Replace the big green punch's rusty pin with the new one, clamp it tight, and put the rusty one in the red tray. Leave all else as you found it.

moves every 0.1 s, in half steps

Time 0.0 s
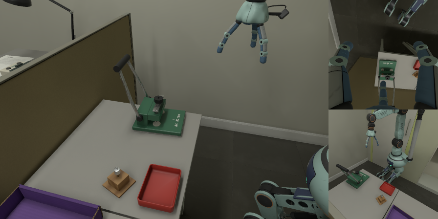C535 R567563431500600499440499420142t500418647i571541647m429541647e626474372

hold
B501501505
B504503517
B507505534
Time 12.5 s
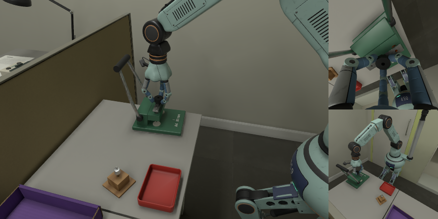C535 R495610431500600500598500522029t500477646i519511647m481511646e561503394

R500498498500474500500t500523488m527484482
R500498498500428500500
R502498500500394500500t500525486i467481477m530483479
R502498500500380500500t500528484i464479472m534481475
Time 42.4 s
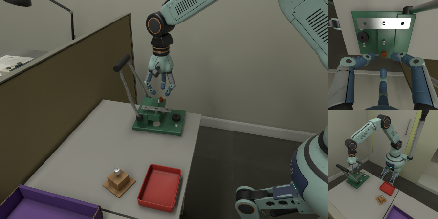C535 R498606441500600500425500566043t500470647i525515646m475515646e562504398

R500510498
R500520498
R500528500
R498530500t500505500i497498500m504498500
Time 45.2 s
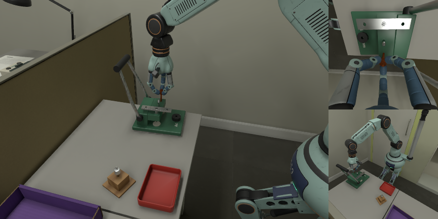C535 R498606440500600501425500566011t500486645i511506645m487507645e562504398

R500444498t500506497i488493493m509495495
R499440484
R500442464
R502454435t500507496
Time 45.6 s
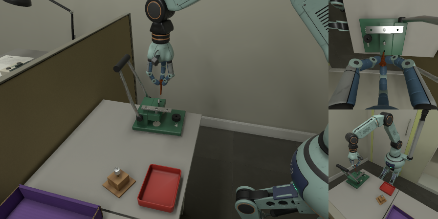C535 R498593435500600501425499566012t500486645i511506645m487507645e566498394

R504472410498500500500
R504488398490508500500
R503498394482516499500
R503508396473524496500t500509496i487493492m512494494
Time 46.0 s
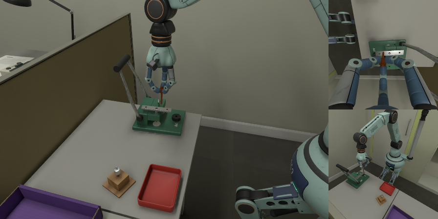C535 R498591413500600492430506571012t500486645i511506645m487507645e570492386

R503512396469528495500t500511495i485491490m514493492
R504516398464532492500t500512494i483490489m515492491
R504518398460534490500
R504520398459536486500
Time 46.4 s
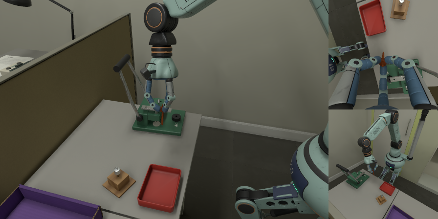C535 R499594392501595470447526581011t500486645i511506645m487507644e570492384

R502520402461534484500
R503526404461532482500
R503532406458532480500
R503544408460530478500
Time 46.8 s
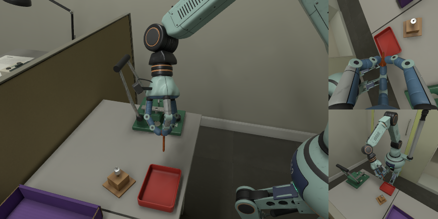C535 R499599368502580441475558578011t500486645i511506645m487507644e565496383

R502554413464528478500
R502568425468524479500
R501574445473518482500
R501566469482512489500
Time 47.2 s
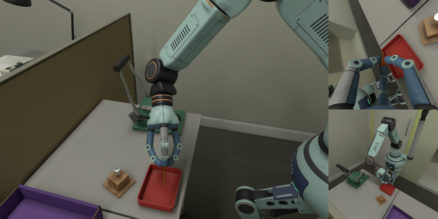C535 R499613353503565424496576565011t500486645i511506645m487507644e555506384

R502548488489506494500
R501526496t500509495i486492491m512493493
Rt500507497i489494494m509495495
R500502500500502500500
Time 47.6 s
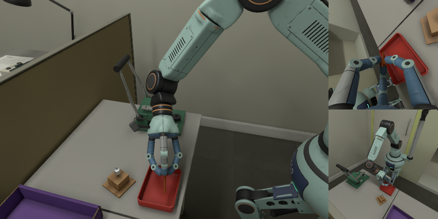C535 R499618352502563422498578563012t500486645i511506645m487507644e551511385

hold
hold
R500508502
R500518502500498500500
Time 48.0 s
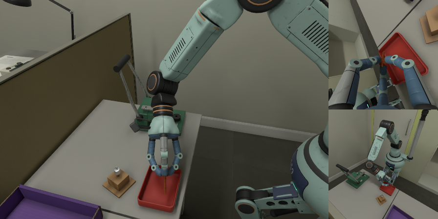C535 R500619352502563422499578563012t500486645i511506646m487507645e551511385

R498526502
R498530502
R500528502
R500524500
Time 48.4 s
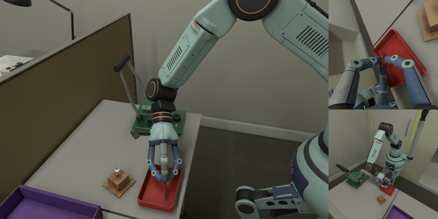C535 R499625353502563422498578563012t500486645i511506646m487507645e548516386

R500516500
R500512500
hold
hold
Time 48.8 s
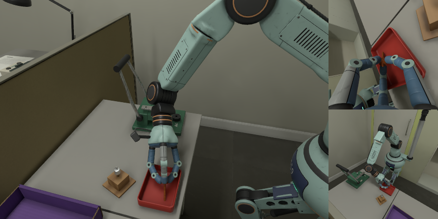C535 R499627353502563422498578563012t500486645i511506646m487507645e547517387

hold
Rt500504498i494497497m505497498
R500498500t500500499i499500500m501500500
Rt500498500i502501500m498501500
Rt500496500i503502500m497502500
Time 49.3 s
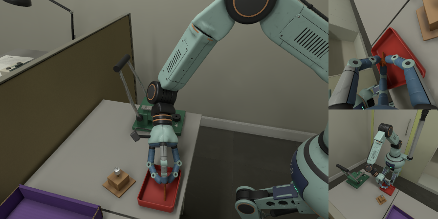C535 R499627353502563422498578563016t500484645i513507646m485508645e547517387

Rt500496500i503502499m496502499
R500498500
R500490500i504502500m499501500
R500480500502498502500t500493501i509505501m495503501
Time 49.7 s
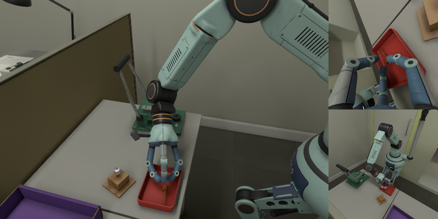C535 R499626353502563422498578563023t500480645i516509646m482510645e547517386

R497462505505496505500t500491501i510506501m493504502
R493446507511492508500t500492501m493504502
R485438509523486515500t500495501m495503501
R479442506530478521500
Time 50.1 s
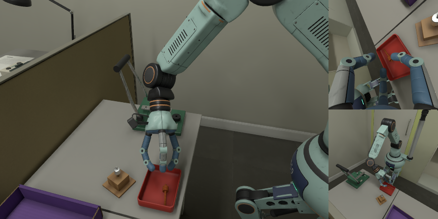C535 R498616354503570429489571570041t500471646i525514646m476514646e553508383

R470452503534474523500
R464462502536474522500
R460472501536472521500
R457480499535470519500
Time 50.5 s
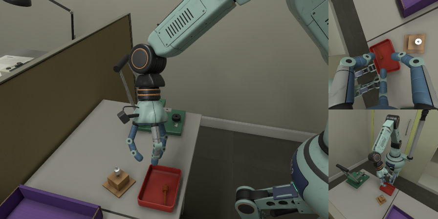C535 R490608355502588453461544581043t500470647i525515646m474515646e558501377

R453486498535470517500
R451492496537468514500
R449496496536468512500
R446500495536468510500
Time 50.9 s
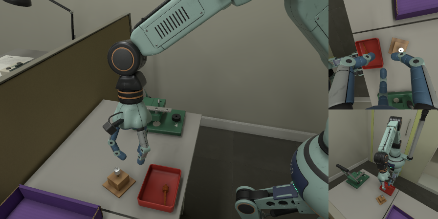C535 R481606356501597476441520578043t500470647i525515646m474515646e556503370

R444506495536468508500
R442510495534470507500
R453516498523480502500
R469518499512490502500
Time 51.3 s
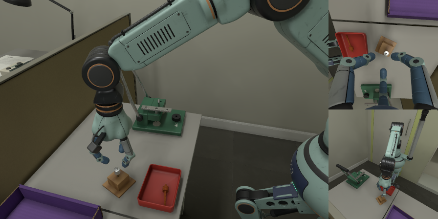C535 R468609356501600499425501566043t500470647i525515646m474515646e549511363

R486512500504496501500
R496504499
hold
hold
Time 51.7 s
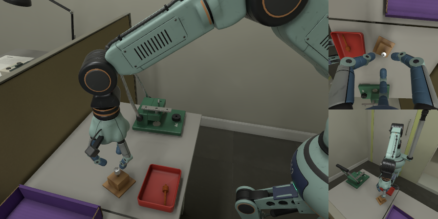C535 R467610355500600500424500566043t500470647i525515646m474515646e547513363

R500512502
R500524502
R500534502
R500536502t500505500i496498500m504498500
